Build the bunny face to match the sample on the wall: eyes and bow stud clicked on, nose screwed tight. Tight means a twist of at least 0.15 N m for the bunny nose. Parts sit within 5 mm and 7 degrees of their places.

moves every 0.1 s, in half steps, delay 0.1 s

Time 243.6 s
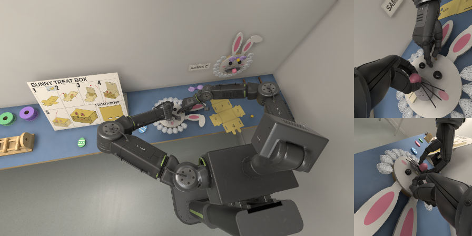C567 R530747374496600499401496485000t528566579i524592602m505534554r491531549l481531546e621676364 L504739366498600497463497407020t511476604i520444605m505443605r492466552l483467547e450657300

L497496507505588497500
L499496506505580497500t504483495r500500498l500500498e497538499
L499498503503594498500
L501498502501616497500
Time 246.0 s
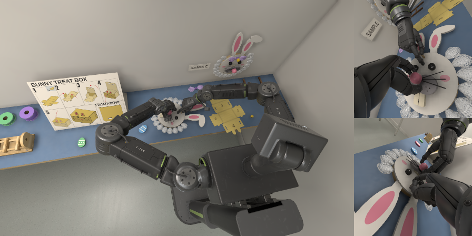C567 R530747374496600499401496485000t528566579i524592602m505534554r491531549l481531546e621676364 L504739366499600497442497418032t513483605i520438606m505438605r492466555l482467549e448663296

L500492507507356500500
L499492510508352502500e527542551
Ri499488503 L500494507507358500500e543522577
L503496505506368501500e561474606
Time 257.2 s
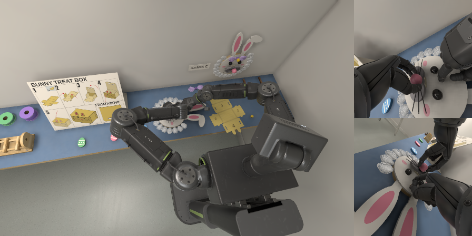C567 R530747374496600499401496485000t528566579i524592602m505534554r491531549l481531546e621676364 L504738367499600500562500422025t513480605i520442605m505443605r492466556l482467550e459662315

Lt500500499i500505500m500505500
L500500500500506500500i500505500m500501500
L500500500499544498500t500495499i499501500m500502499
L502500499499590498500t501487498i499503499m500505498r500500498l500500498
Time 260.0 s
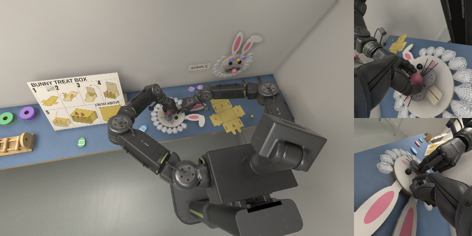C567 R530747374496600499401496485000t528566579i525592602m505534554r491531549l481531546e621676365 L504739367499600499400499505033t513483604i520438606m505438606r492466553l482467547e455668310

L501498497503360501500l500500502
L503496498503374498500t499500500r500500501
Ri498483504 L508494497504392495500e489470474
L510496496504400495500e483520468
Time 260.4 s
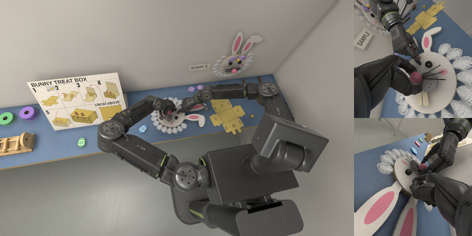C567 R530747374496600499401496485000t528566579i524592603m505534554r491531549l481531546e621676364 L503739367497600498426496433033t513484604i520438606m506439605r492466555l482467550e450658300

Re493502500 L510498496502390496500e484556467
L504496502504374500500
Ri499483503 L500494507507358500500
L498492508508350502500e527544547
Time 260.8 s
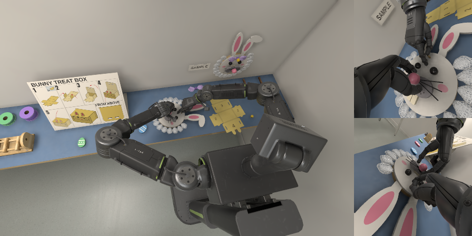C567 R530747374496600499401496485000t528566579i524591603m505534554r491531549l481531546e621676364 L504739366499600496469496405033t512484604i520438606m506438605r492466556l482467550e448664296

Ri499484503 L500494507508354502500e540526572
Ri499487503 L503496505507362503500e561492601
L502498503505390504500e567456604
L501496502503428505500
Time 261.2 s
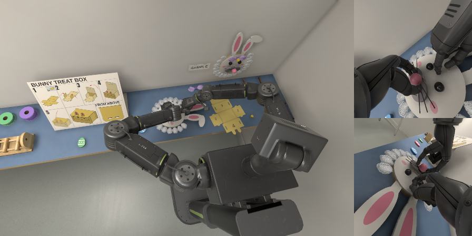C567 R530747374496600499401496485000t528566579i524591602m505534554r491531549l481531546e621676364 L504739367501600498543498410033t512484604i520438606m506438605r492466556l482467550e453669305

hold
hold
Ri498486503
hold
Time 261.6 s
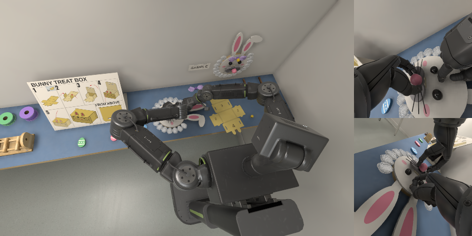C567 R530747374496600499401496485000t528566579i524592602m505534554r491531549l481531546e621676364 L504738367500600500562500422033t512484604i520438606m506438605r492466556l482467550e458664314

L500500500
Lm500499500e503490505
Ri498486504
Ri498485504e488500500 Lt500495500i500507499m500504500e506484506
Le507484507
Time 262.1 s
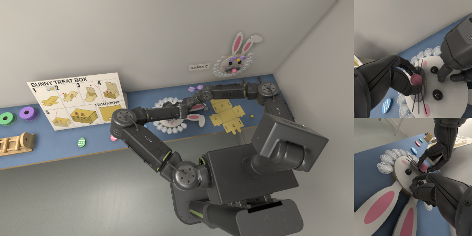C567 R530747374496600499401496485000t528566579i524592602m505534554r491531549l481531546e621676364 L504738367499600499562500422033t512484604i520438606m506438605r492466556l482467550e459663315

Ri498486504 L500500500502500499500t500495500e507480507
Lt500501500i500505500m500504500e507480507
Lt500501500i500499500m500504500
Lm500504500
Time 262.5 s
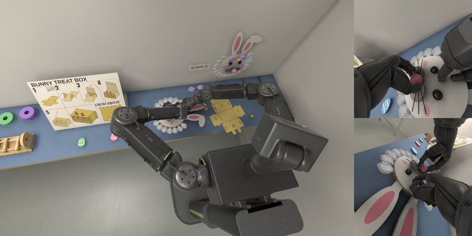C567 R530747374496600499401496485000t528566579i524592602m505534554r491531549l481531546e621676364 L504738367500600500562500422025t513480605i520444605m506442605r492466556l482467550e460660316

L502500499498508501500m500502500
L502498499498522501500t501488498i499506499m499504499r500500499
L502498499500536500500t502480494i499511497m499508496r500500497l501500498
L502498499500544500500t501486497i499508499m500506498
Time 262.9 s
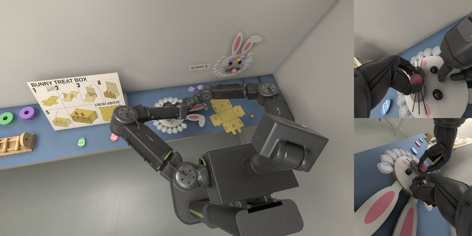C567 R530747374496600499401496485000t528566579i524592602m505534554r491531549l481531546e621676364 L504739367500600500560500420024t513480605i520444605m505445605r492466556l482467550e460659315

L500498500500546500500t501485496i499508498m500507497
L500498500500548500500t500482495i499509498m500508497r500500498l501500498e472504463
Ri499486504 L500500500500548500500t500481494i499510497m500509496r500500498e470510460
L500498500502548499500t500479493r500500498l500500498e471518457
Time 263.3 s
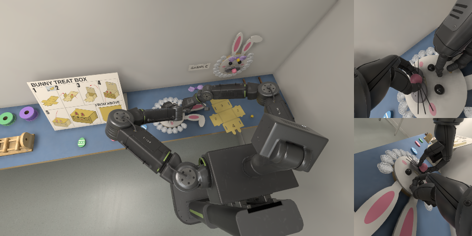C567 R530747374496600499401496485000t528566579i524592602m505534554r491531549l481531546e621676364 L504739367499600499536500407020t513479604i520446605m505445605r492466552l483467547e455659309

L499498498502548499500t501477491i498511496m499511495r500500498l500500498
L499498498501548497500t502474490i498512496m499512495r500500498
L500498500500550500500t502473489i497513495r500500498l500499498e478504464
L500498500500550500500r499500498
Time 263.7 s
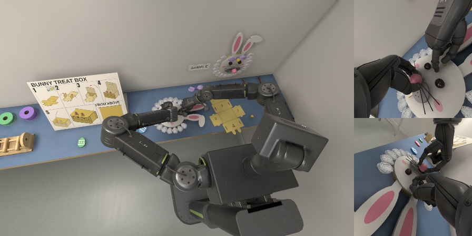C567 R530747374496600499401496485000t528566579i524592602m505534554r491531549l481531546e621676364 L504739367500600500514500401019t514478604i520446605m505445605r492466550l482467545e452660304

L500498500500548500500t501474490r499499498e485506472
L500498500500548500500
L500498500500548500500e488506477
L500498500499548498500
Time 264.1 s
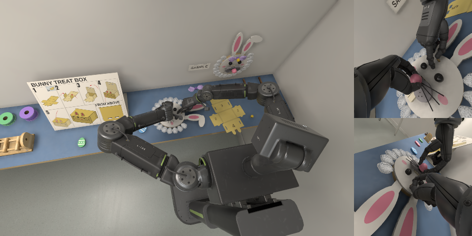C567 R530747374496600499401496485000t528566579i524592602m505534554r491531549l481531546e621676364 L504739367500600500488499401019t514477604i519446605m505446605r491466548l482466544e450661300

L500498500499540498500t500474490i499514495r500499499l500499499
L498498501502528499500
Ri498486503 L500498500502514499500t499477492i499512496m500511496
L500498500t499475490i498513495m500512495r500499499
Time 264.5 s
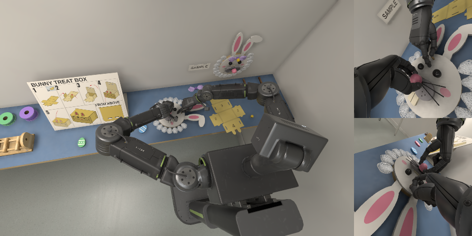C567 R530747374496600499401496485000t528566579i524592602m505534554r491531549l481531546e621676364 L504739367500600500464500407019t514478604i521446605m505446605r491465547l482465543e449660298

Lt499474489i497514495
hold
Lt500474490
Lt500486496i499507498m500506497
Lt501500500i501500500m500501500
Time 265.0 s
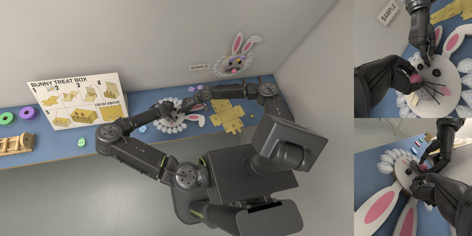C567 R530747374496600499401496485000t528566579i524592602m505534554r491531549l481531546e621676364 L504739367500600500463500407023t514480604i521444605m506444605r492464547l482465543e449660297

Lt500501500i501499500m500499500
Lt500501500i500499500m500498500
Lt499501500i500498500m500498500
Ri499486504 Lt500502500i500498500m500497500
Lt499505500i500494500m500495500r500501503l500501503
Lt499504500i499495500
Lt499502500r500502506l500502505
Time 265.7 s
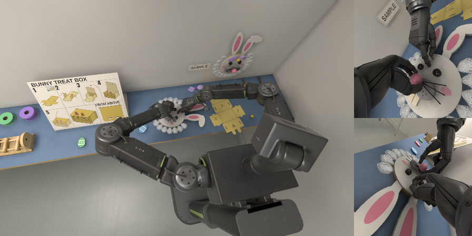C567 R530747374496600499401496485000t528566579i524592602m505534554r491531549l481531546e621676364 L504738367500600500463500407030t513483604i521440605m506440605r492465548l482466544e449660297

Lr500500504l500501503
Lr500500502
L502500499498480501500r500500502l501500501
L502500499498444501500l501500501
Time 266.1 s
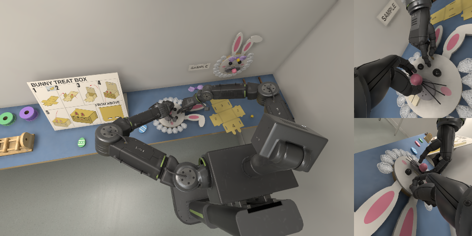C567 R530747374496600499401496485000t528566579i524592602m505534554r491531549l481531546e621676364 L504738367500600500464500407033t513484604i520438605m506438605r492466552l481467548e448660297

L502500499498410501500
L501498502501388502500r500500502l500500501e521536541
L501498502503378501500l500500502
L504498502504374502500e550510584
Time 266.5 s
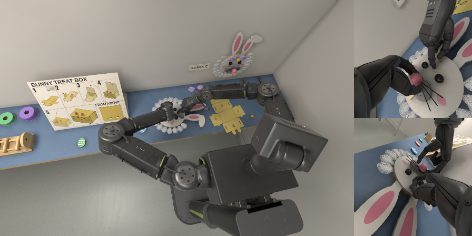C567 R530747374496600499401496485000t528566579i524592602m505534554r491531549l481531546e621676364 L504739367500600498507498400033t513484604i520438605m506438605r492466555l482467549e450665300

L503498501504394502500e553496582
L503496501502430503500
L500496500502464503500
Ri498486504
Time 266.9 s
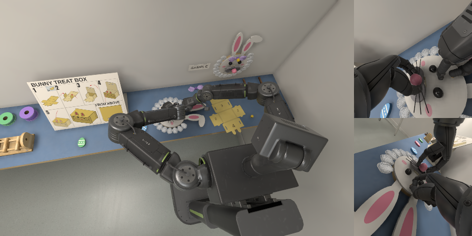C567 R530747374496600499401496485000t528566579i525592602m505534554r491531549l481531546e621676364 L504739367501600499556499417033t513484604i520438605m506438605r492466555l482467550e456666311

hold
hold
L502500499
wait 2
L502502499e503492505
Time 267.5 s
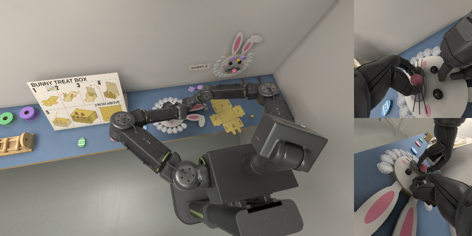C567 R530747374496600499401496485000t528566579i524592602m505534554r491531549l481531546e621676364 L504738367500600500560500420033t513484604i520438605m506438605r492466555l482467550e457665313

Lt500495500i500505500m500505500e505482508
hold
Lt500495500i500505500m500505500e506480510
Lt500496500i500505500m500505500
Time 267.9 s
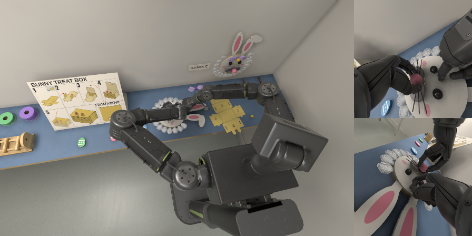C567 R530747374496600499401496485000t528566579i524592602m505534554r491531549l481531546e621676364 L504739367500600500559500420025t513480604i520442605m506442605r492466555l482467550e458664313

Ri498486503 Lt500496500i500505500m500505500e507484507
Lt499500500i500501500m500501500
L502500499500508500500t501489497i499505498m499505497r500500499l500500499
L502500499500520500500t502478492i498510496m499510495r500500497l500500498
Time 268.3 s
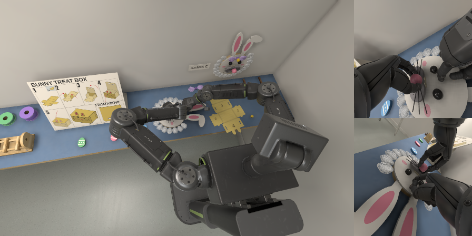C567 R530747374496600499401496485000t528566579i524592602m505534554r491531549l481531546e621676364 L504739367500600500559500419023t513480605i520444606m506444606r492466555l482467550e459661314

L502500499500532500500t503471488i498514495m499514494l501500498
L500498500500540500500l501500498
L500498500500544500500t502473489i498514495m500514494r500500498l501499498
L500498500500546500500r500500498
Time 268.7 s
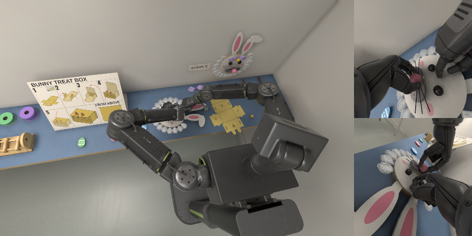C567 R530747374496600499401496485000t528566579i524592602m505534554r491531549l481531546e621676364 L504739367500600500546500411019t515476604i520445605m505445605r492466553l482467548e457661312

L500498500500546500500t500473489r500500498l500500498
Ri499486504 L502498499500546500500
L502498499499546498500t499473489m499513495r500500498l500500498e479504466
L502498499499546498500
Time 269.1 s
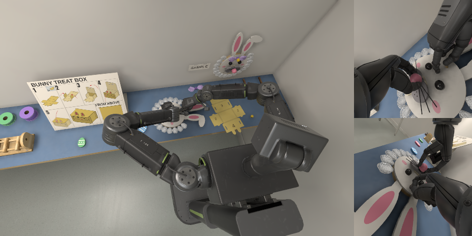C567 R530747374496600499401496485000t528566579i524592602m505534554r491531549l481531546e621676364 L504739367499600500519500402019t515477604i519445605m506445605r492466550l482467546e453660306

Ri498487504 L500498500499540498500e480508468
L500498500500532500500t499473489r500499498l500499498
L500498500502524499500
L500498500502518499500e490508485
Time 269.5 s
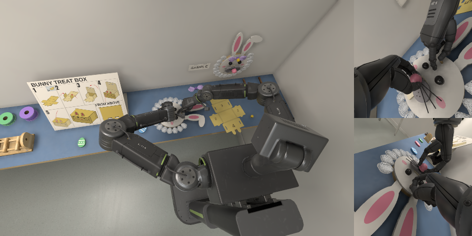C567 R530747374496600499401496485000t528566579i524592602m505534554r491531549l481531546e621676364 L504739367500600500500500400019t515477604i519445605m505445605r492465548l482466543e451661302

L500498500500516500500
L502498499500516500500t498473489r499499499l500499500
L501498502500516500500
Ri499487503 L500498500500516500500
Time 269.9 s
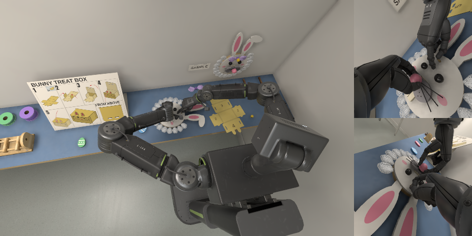C567 R530747374496600499401496485000t528566579i524592602m505534554r491531549l481531546e621676364 L504739367500600500493500400019t515477604i519445605m505445605r492465547l482465543e450662300

L500498500500516500500
R502500499500500500500 L502500499500498500500t497473489
hold
hold
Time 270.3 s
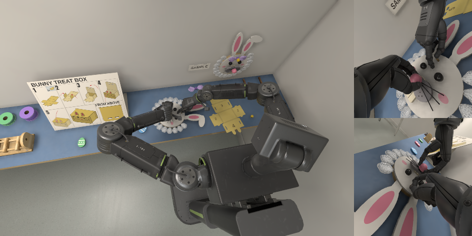C567 R530747374496600499401495485000t528566579i524591602m505534554r491531549l481531546e621676364 L504739367500600500488500401019t515477604i519445605m505446605r491464547l482465543e449661300

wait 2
Lt497480493i500510497m500509496
Ri499494502 Lt499494498i500503499m500503499
Lt500501500i500499500m500499500
Lt500501500i499498500m500499500
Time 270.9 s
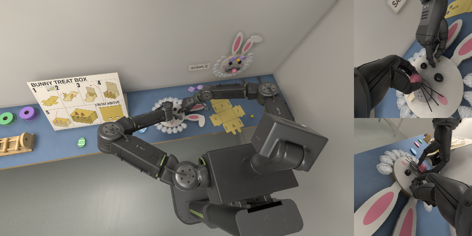C567 R530747374495600499401495485000t528566579i524587604m505534554r491531549l481531546e621676364 L504739367500600500491500400019t514477604i520446605m505445605r491464547l482465543e450662300

Lt500501500i499498500m500498500
Ri499495501 Lt499502500i499498500m500498500
Lt499505500i500495500m500494500r500500501l500500501
Ri499496501 Lt498506500i501495500m500495500r500500503l500502502
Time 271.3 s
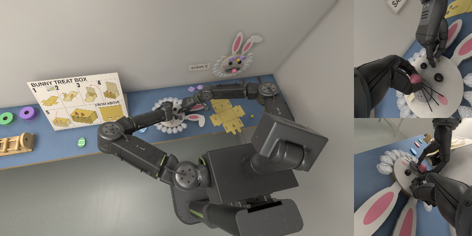C567 R530747374495600499401495485000t528566579i524587604m505534554r491531549l481531546e621676364 L504739367500600500491500400024t515480604i519443605m505443605r491464547l482465543e450662300

Ri499498500 Lt499503500r500501503l501502505
Ri499499500 Lt499501500r500502505l500501503
Ri499500500 Lr500500503
Ri499501500 Lr500499503l500500501
